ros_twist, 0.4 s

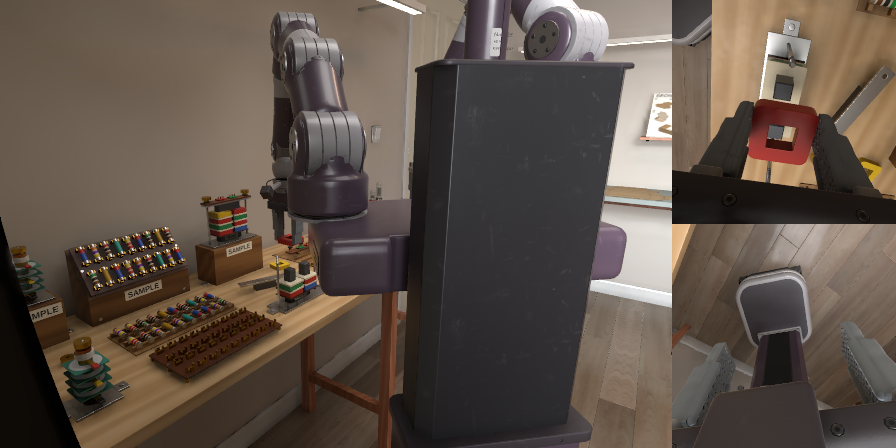R 336 -103 303, 0 0 -100, 0 -100 0, 94. L 447 243 187, -1 1 -100, 71 71 0, 51. Base. Camera -599 272 498, 96 -14 -26, -15 -99 0

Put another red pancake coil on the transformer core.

right_twist: {linear: {x: 0.000, y: 0.001, z: 0.000}, angular: {x: 0.00, y: 0.00, z: 0.00}}
right_gripper: {position: 0.094}
left_twist: {linear: {x: 0.006, y: -0.003, z: -0.014}, angular: {x: 0.00, y: 0.00, z: 0.00}}
left_gripper: {position: 0.041}
cmd_vel: {linear: {x: 0.000, y: 0.000}, angular: {z: 0.000}}
